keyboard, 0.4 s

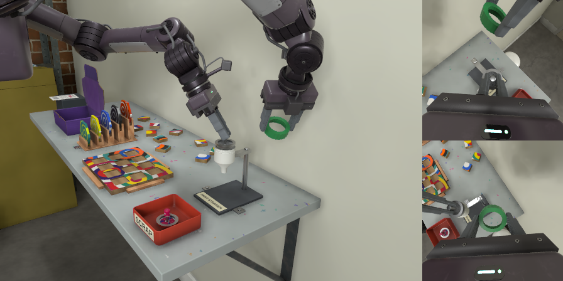R 167 252 771, -9 88 46, 99 2 16, 60. L 42 284 793, 52 85 -10, -19 0 -98, 13. Camera 474, 1 36 93, 100 -3 0

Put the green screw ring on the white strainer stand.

R> x6 L> f10 x5
